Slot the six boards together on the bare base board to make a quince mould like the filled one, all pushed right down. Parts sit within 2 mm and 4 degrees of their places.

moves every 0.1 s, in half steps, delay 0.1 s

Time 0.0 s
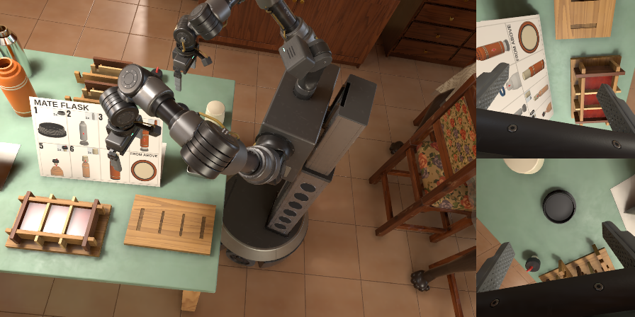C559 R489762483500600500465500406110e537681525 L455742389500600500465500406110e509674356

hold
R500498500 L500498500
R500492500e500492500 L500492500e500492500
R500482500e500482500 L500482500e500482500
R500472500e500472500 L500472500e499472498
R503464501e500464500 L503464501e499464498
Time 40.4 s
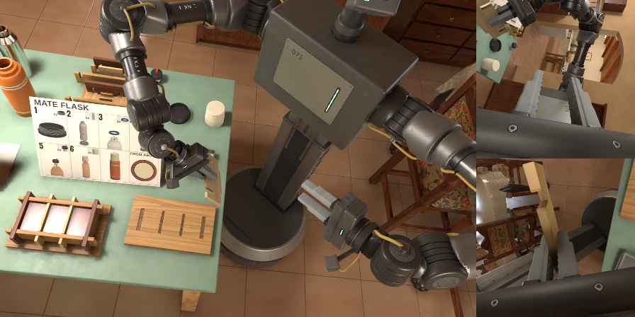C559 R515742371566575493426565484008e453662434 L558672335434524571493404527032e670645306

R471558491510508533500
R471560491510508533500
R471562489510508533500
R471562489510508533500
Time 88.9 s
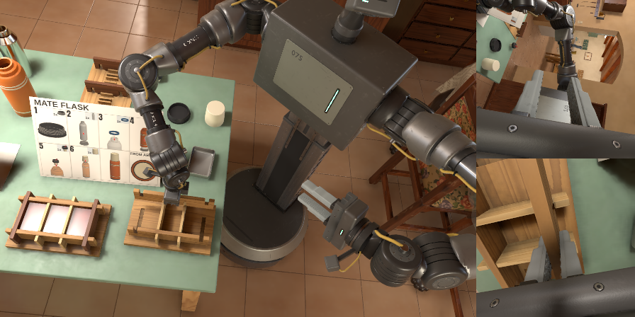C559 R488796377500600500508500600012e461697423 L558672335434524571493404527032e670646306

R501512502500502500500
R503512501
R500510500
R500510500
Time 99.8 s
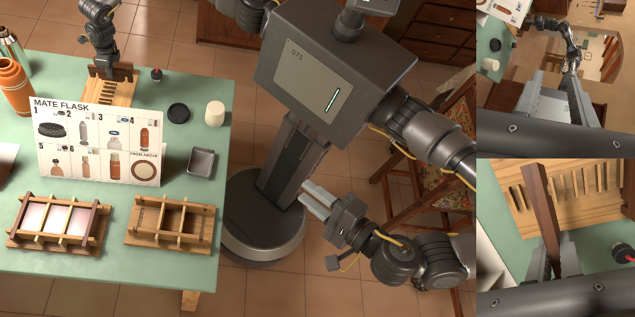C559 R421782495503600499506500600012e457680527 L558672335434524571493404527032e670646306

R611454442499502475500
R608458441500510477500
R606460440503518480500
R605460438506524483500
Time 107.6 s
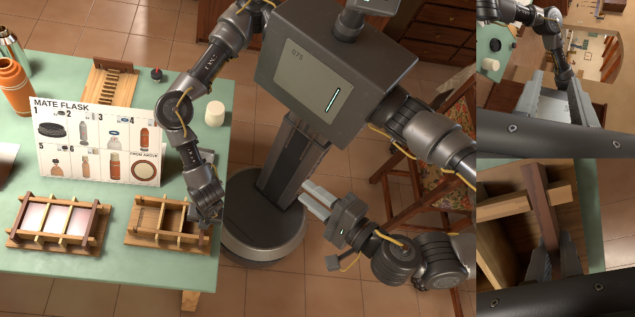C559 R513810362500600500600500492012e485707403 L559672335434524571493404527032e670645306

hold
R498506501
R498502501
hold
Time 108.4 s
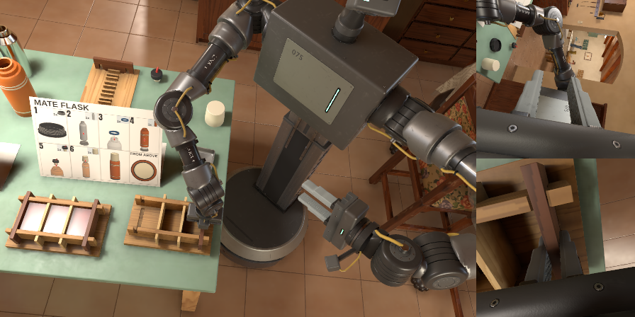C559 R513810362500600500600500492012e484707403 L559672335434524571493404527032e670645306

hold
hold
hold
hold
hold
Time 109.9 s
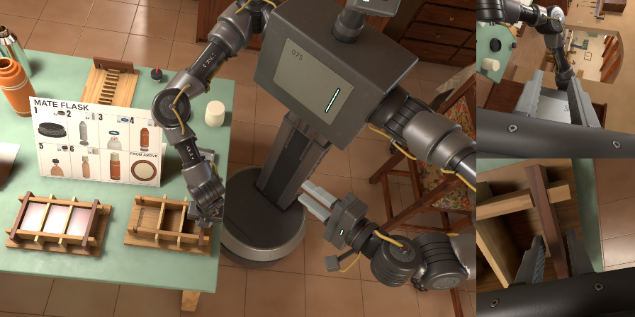C559 R513802362500600500600500492028e481702404 L558672335434524571493404527032e670645306

R494406547501490497500e445434524
R492414571504482492500
R488424590503474486500
R487430598504470482500
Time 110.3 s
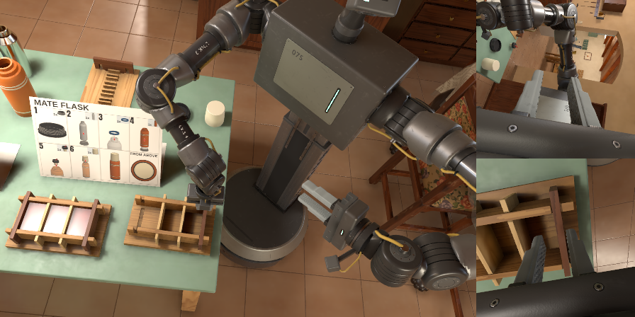C559 R512787371502600500600498499028e473693408 L559672335434524571493404527032e670645306

R487436603502468478500
R486442601499466475500
R484446602497464475500
R482448601494464479500e439468607
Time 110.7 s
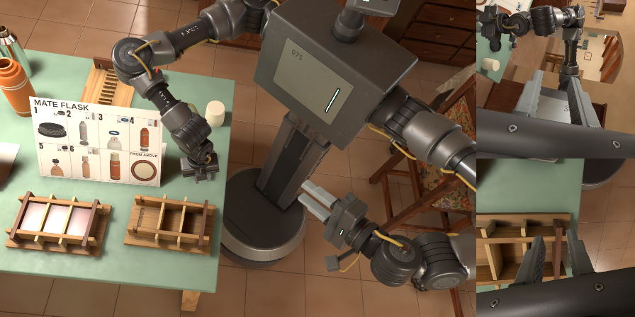C559 R509775391516599502596484521028e458686424 L558672335434524571493404527032e670645306

R480452601494462483500e448468608
R474456603490462484500e452470620
R472462604488460485500
R468466603487462488500
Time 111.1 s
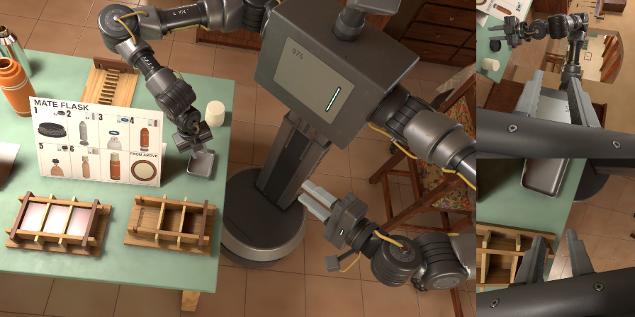C559 R505766410527596502586476545028e447680446 L558672335434524571493404526032e670644306

R464468600487462488500
R461474597486462490500
R457480597484462491500
R452486596482462492500
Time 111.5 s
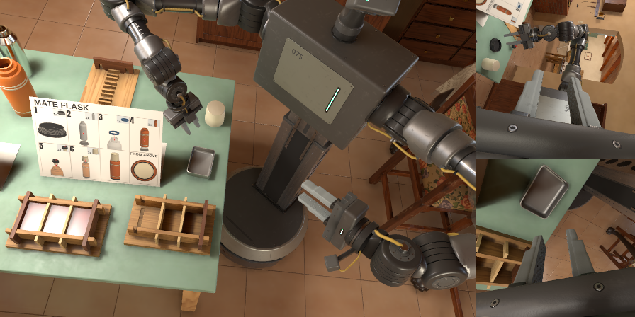C559 R497760431534594499567476570028e442676481 L558672335434524571493404527032e670645306

R446492597483462494500
R440498597481462494500
R435504596480462497500
R432510593480464499500
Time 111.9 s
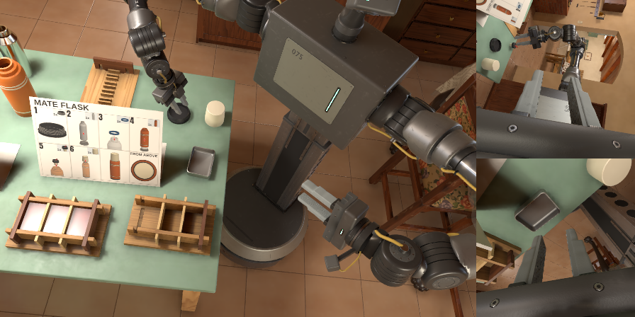C559 R487759448538592497549483585028e446676503 L558672335434524571493404527032e670645306

R427514593481464501500
R425518591481466501500
R424522590482468502500
R422526588485470506500
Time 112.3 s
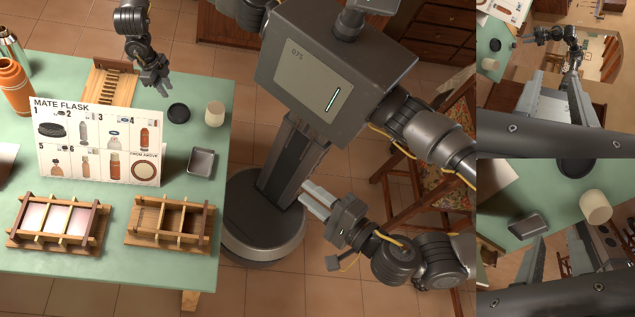C559 R473761466540592493528495596028e455677524 L558672335434524571493404527032e670645306

R418526585486472507500
R416528584488474509500
R416530584491482510500
R415530582495490510500
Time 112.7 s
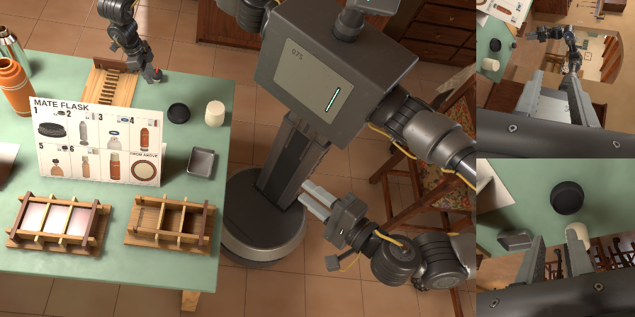C559 R457767482538592491510505599028e462677534 L558672335434524571493404527032e670645306

R414530585500496513500
R413528583503500514500
R413528583504500518500
R411528584506500521500
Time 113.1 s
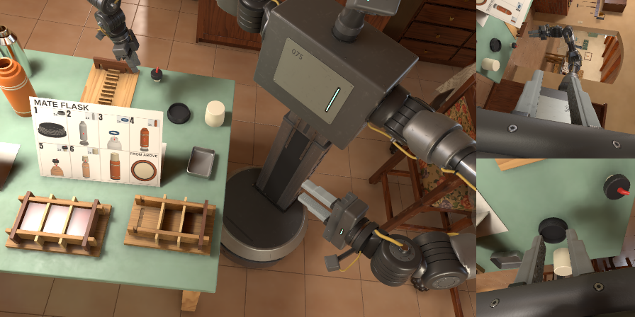C559 R441772499531595491508507599028e463677536 L558672335434524571493404527032e670645306

R410530586508500527500
R410530584509500531500
R410530584510500533500
R408530585509498531500
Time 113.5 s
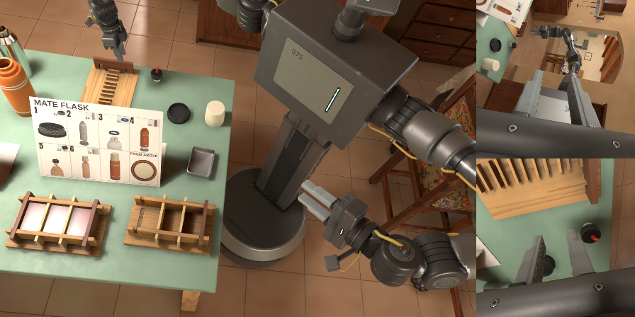C559 R424778516515599495507504600028e464678536 L558672335434524571493404527032e670645306

R418530577508500523500
R428528565506500515500
R445524548503500509500
R460520532
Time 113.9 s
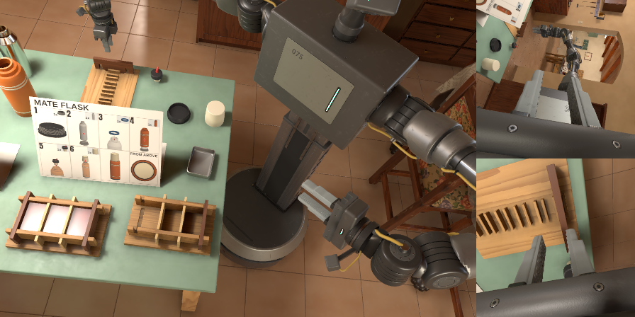C559 R408784532501600499507500600028e460681532 L558672335434524571493404527032e670645306

R475516518
R485512512
R491506505501500502500
hold
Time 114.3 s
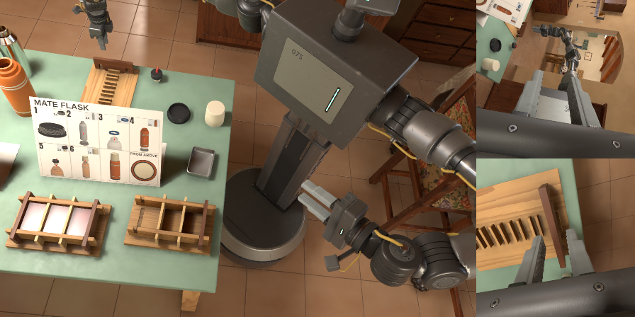C559 R405786535500600500506500600028e458683528 L558672335434524571493404527032e670645306

hold
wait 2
R503504497
R518524491
R533550486
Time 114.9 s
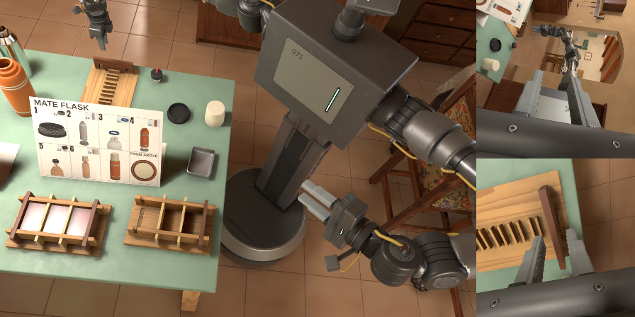C559 R405786534500600500506500600028e458683528 L558672335434524571493404527032e670645306

R538578486
R528592490
R515590494
R506572498
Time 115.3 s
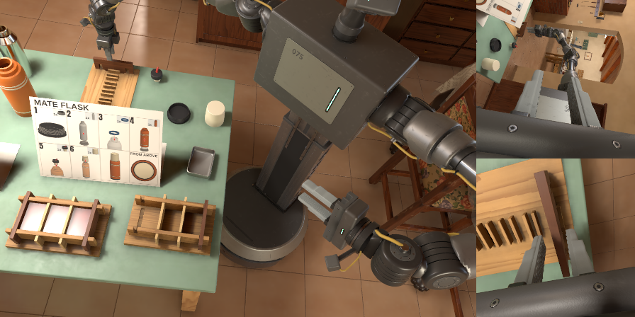C559 R411799532500600500506500600028e458687527 L559672335434524571493404527032e670645306

R500550500501500502500
R500532500
R503514501
R502504499
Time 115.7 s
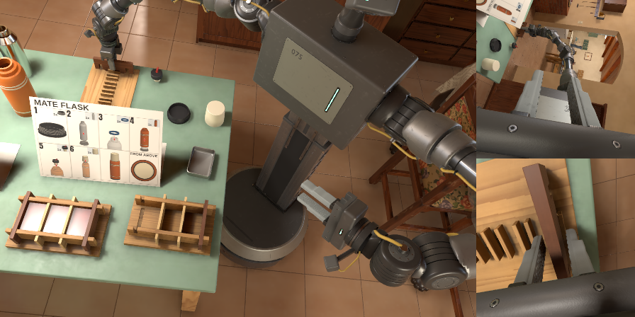C559 R411811532500600500506500600028e457695522 L558672335434524571493404527032e670645306

hold
R500500500500500500473
R500500500
hold
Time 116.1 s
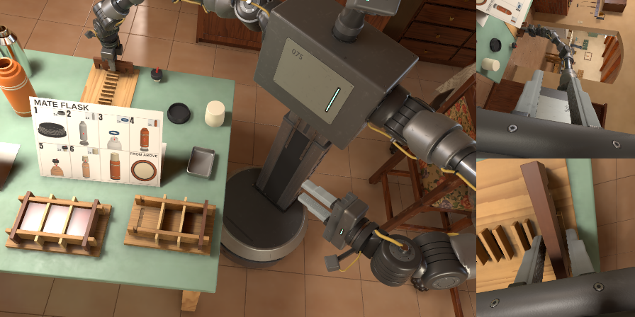C559 R411811532500600500506500600027e457696522 L558672335434524571493404527032e670645306

hold
hold
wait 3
R500470500
R500436500
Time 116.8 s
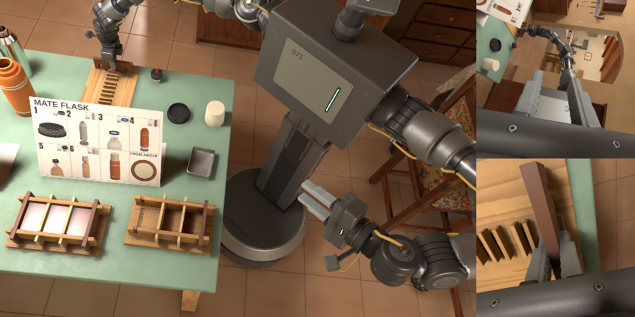C559 R411811532500600500506500600012e457696522 L558672335434524571493404527032e670645306

R498402501
R500388494
R503388473497500499500
R505394449495500498500
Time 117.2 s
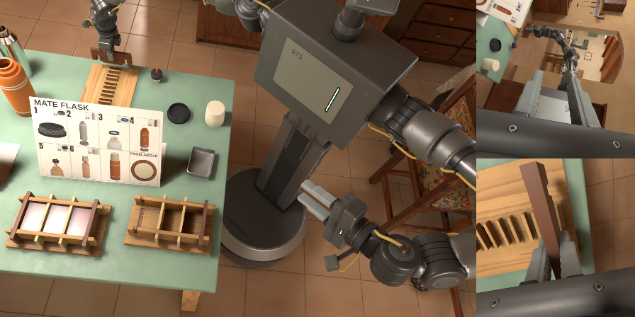C559 R411796532499600500507500600012e460684530 L558672335434524571493404527032e670645306

R505406426489498498500
R506416411483498495500
R508424399477500496500
R508426393473500495500
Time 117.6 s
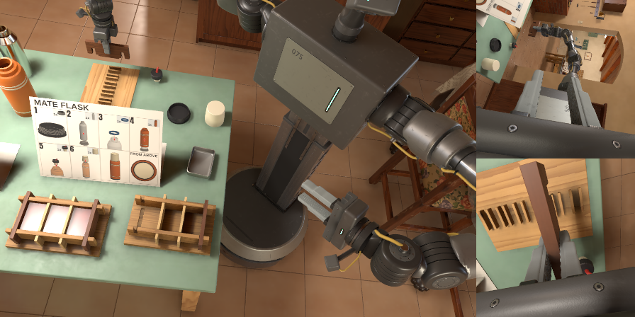C559 R412777519500600494506506600012e464677537 L558672335434524571493404527032e670645306

R508428393473500497500
R509430390475500496500
R511432390480500497500
R511436391484500497500
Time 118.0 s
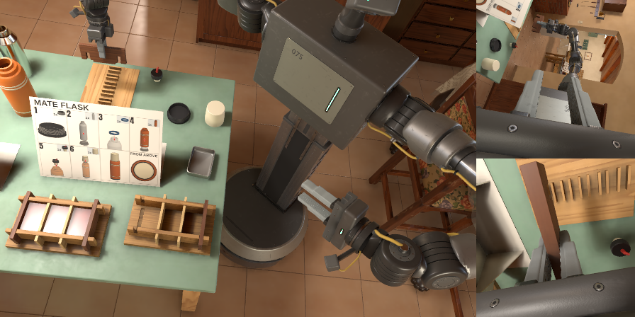C559 R413763499502597478506522597012e465675538 L558672335434524571493404527032e670645306

R511436390485496499500
R511440391487490500500
R513440391488484502500
R515442390489478506500
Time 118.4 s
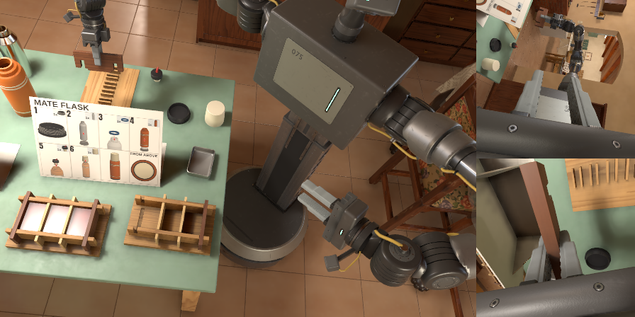C559 R416751478503595468504532595012e463675535 L558672335434524571493404527032e670645306

R516446388491472510500
R521450388491468512500e468492452 Le500502500
R522456385494466513500e465488445
R523462387494466513500
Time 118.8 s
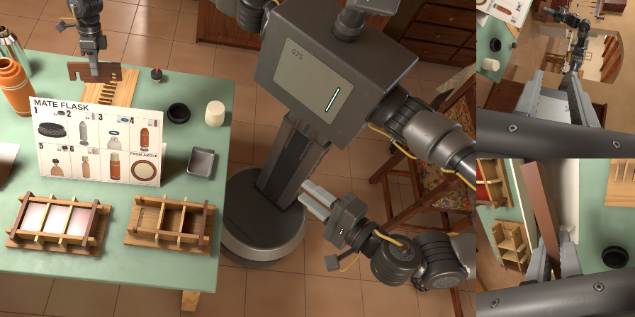C559 R419739454504593463483537591012e455674524 L558672335434524571493404527032e670645306

R526472386497464514500
R530480385497464514500
R534492385497462516500
R536504389500462517500
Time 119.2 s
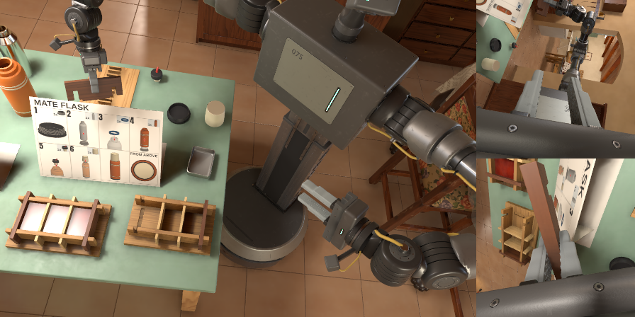C559 R425734431504592462458537583012e448673510 L558672335434524571493404527032e670645306

R539516392502462516500
R541526398504462516500
R543538403504462516500e480504410
R543546409506462515500
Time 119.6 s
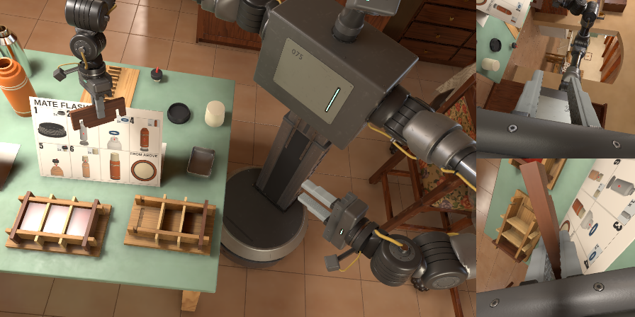C559 R432738411504593464434529569012e443674492 L558672335434524571493404527032e670645306

R545554413507462514500
R544562418509462514500
R545568420511462513500
R545570424513464512500
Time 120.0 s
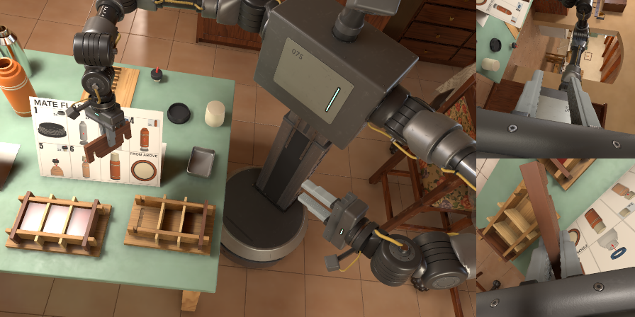C559 R440747396503595469418520554012e442676477 L558672335434524571493404527032e670645306

R545574430517466511500
R542574435519466512500
R542578440523468511500
R541578444524470508500
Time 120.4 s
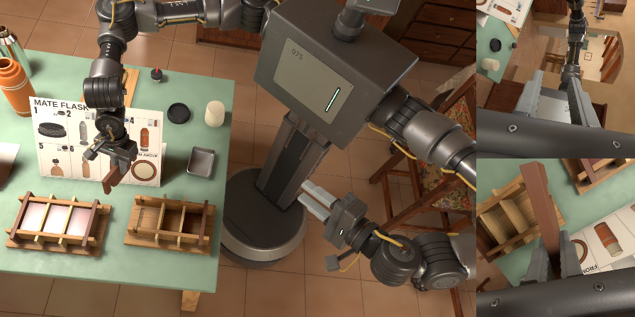C559 R448762382502598481406509534012e445681454 L558672335434524571493404527032e670645306

R540584447524472506500
R538588448520474503500
R533586456514478503500
R524576468507486502500
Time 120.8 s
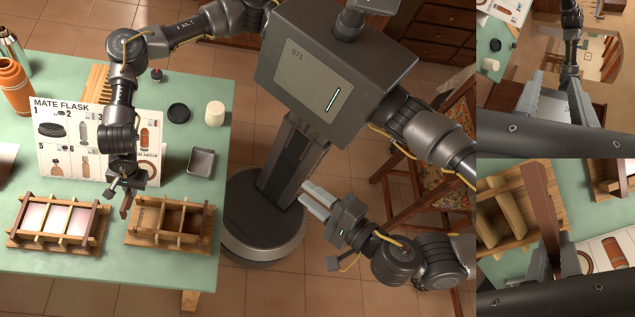C559 R456778371501600497401501515012e455688430 L558672335434524571493404527032e670645306

R515560482501492502500
R505544492
R501528497
R500516500500500500500
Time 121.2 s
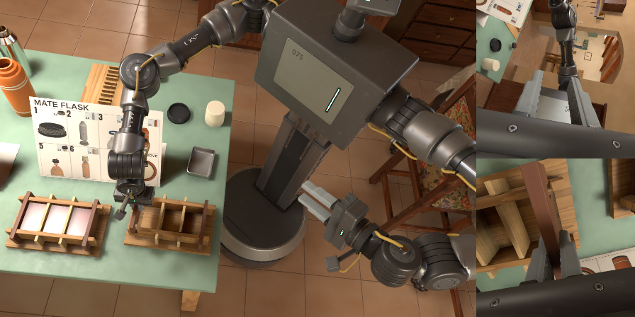C559 R460791366500600500400500508012e462695421 L558672335434524571493404527032e670645306

hold
R500502500
hold
hold
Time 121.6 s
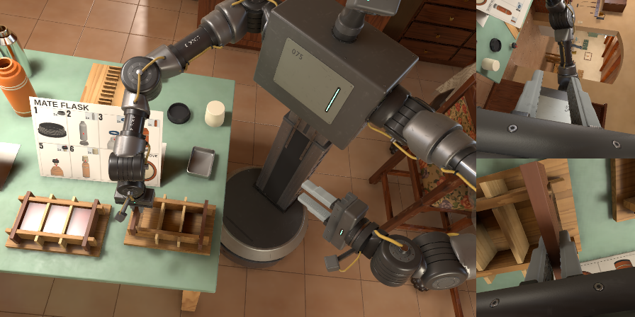C559 R460793366500600500400500508012e463697420 L558672335434524571493404527032e670645306

hold
R501502502
R501506502
R501510502498500501500
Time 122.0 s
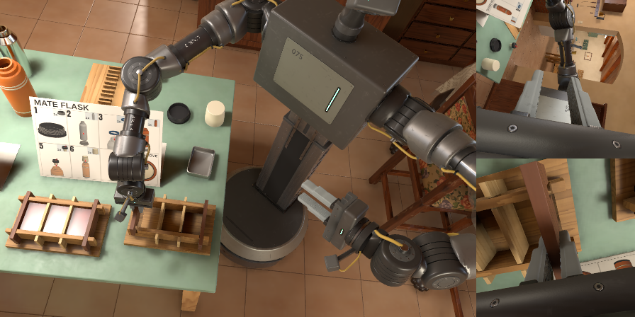C559 R459793366500600500400500508012e463697420 L558672335434524571493404527032e670645306

R501510502
R501510502
R501512502
R500512500
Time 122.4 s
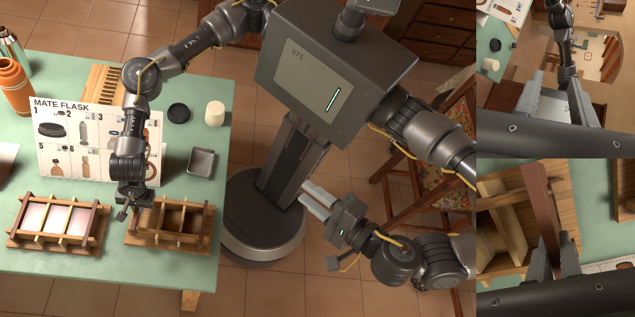C559 R460795366500600499400500508012e463698421 L558672335434524571493404527032e670645306

R500512500
R502512499
R502512499
R500512500
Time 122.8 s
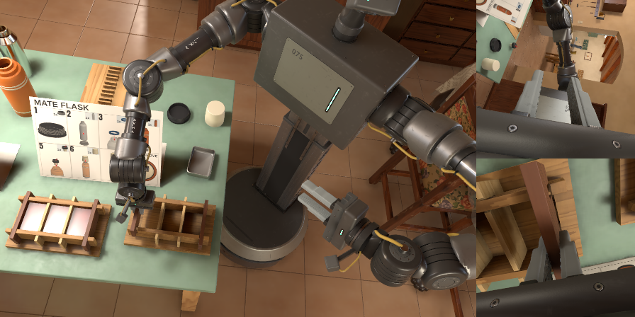C559 R460798366500600499400500508012e464700420 L558672335434524571493404527032e670645306

R498510501
R500510500
R500510500
R500512500
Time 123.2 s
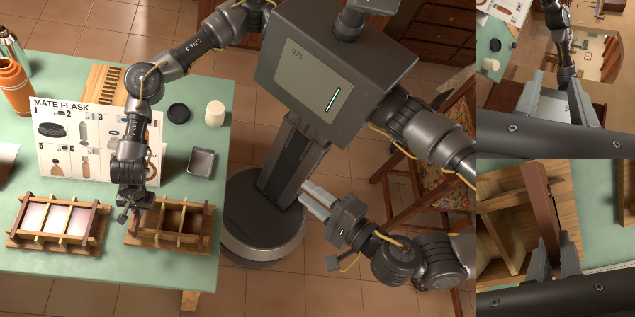C559 R460800366500600499400500508012e465701420 L558672335434524571493404527032e670645306

R501512502
R501512502
R501512502
R500512500
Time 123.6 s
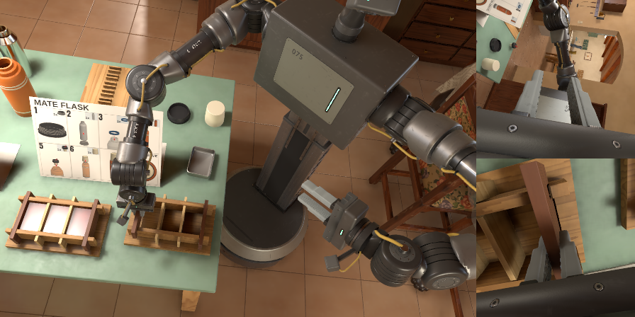C559 R460802366500600499400500508012e466703419 L558672335434524571493404527032e670645306

R500512500
R500510500
R500510500
R500512500
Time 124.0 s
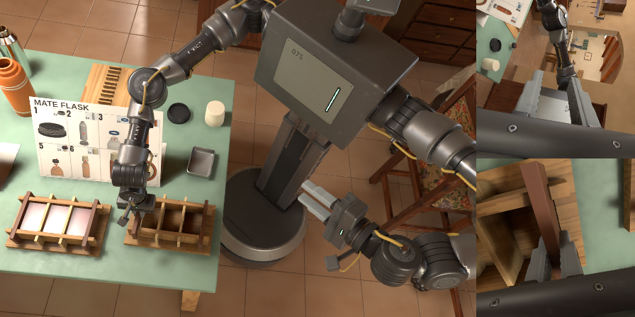C559 R460805366500600499400500508012e467705419 L558672335434524571493404527032e670645306

R502512499
R502512499
R502510499
R500510500
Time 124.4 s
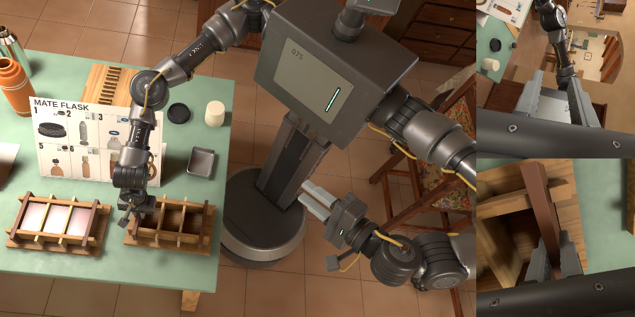C559 R460807366500600499400500508012e468706418 L558672335434524571493404527032e670645306

R498506501
R496504501
R494502502
R497502503
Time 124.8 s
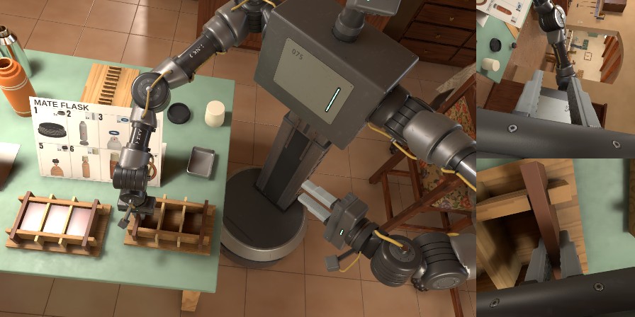C559 R459809366500600499400500508012e469707418 L558672335434524571493404527032e670645306

R500502504
R499502503
R499502498
R500502496
